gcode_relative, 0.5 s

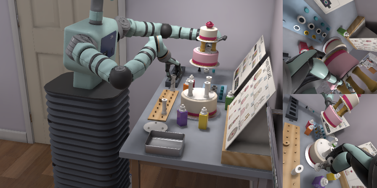R 450 -39 208, 1 0 -100, 72 70 1, 13, tips 12 27 104, 18 51 105, 3 54 105. L 556 300 240, -6 -96 27, 2 27 96, 68, tips 15 -1 106, 17 -82 105, 3 -81 105. Base. Camera 838 -1638 813, -30 87 -39, 95 32 0

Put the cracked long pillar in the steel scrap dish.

T1 G91 G1 X-16.6 Y-113.9 Z-16.6 A0.0 B0.0 C0.0 S0.3
T2 G91 G1 X0.0 Y0.0 Z0.0 A0.0 B0.0 C0.0 S53.1
T2 M100 (thumb) -1.3 0.1 -0.1
